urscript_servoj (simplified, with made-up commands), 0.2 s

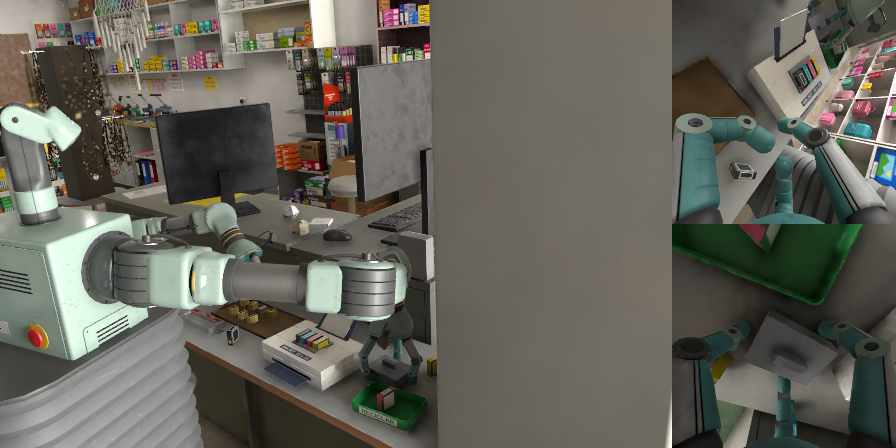R joints 77 77 -93 97 -121 89 104, 414 -497 20, 0 0 -100, 32 95 0, 88, tips 0 -52 147, 45 26 147, -45 26 147. L joints 73 12 -75 85 -100 76 -65, 462 -147 130, -23 -67 -70, -23 -67 71, 10, tips 0 0 146, 16 -9 108, -17 -10 108. Torso joints 256. Base. Camera -584 -924 699, 84 45 -30, 46 -89 -7
right: servoj([1.3480, 1.3361, -1.6285, 1.6942, -2.1154, 1.5532, 1.8112])
right: rq_move(97)
right: set_thumb([0.000, -0.052, 0.147])
right: set_index([0.045, 0.026, 0.147])
right: set_middle([-0.045, 0.026, 0.147])
left: servoj([1.2745, 0.2041, -1.3108, 1.4860, -1.7381, 1.3279, -1.1316])
left: rq_move(238)
left: set_thumb([0.000, 0.000, 0.146])
left: set_index([0.016, -0.009, 0.108])
left: set_middle([-0.017, -0.010, 0.108])
set_torso([0.256])
set_base([0.000, 0.000, 0.0000])

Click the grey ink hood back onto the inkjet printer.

right: rq_move(137)
right: set_thumb([0.000, -0.040, 0.147])
right: set_index([0.035, 0.020, 0.147])
right: set_middle([-0.035, 0.020, 0.147])
left: rq_move(237)
left: set_thumb([0.000, 0.000, 0.147])
left: set_middle([-0.016, -0.009, 0.109])
set_base([0.000, 0.000, 0.0002])
